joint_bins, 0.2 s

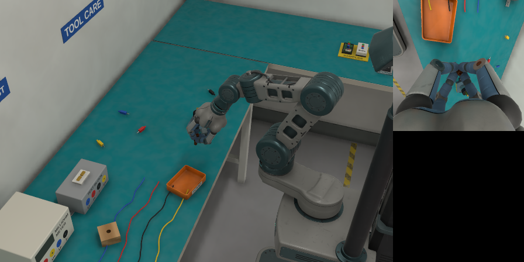R joints 16 -2 -30 146 -6 38 39, 504 -87 142, 45 -3 -89, 60 -74 32, 7, tips 0 -12 157, 13 0 156, 0 14 158, -14 0 156. Torso joints 489. Camera 83 1128 1275, 25 -71 -65, -94 -33 0

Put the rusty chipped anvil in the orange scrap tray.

135 98 118 133 136 131 134 0 128 128 128 128 128 128 128 128 128 128 128 128 129
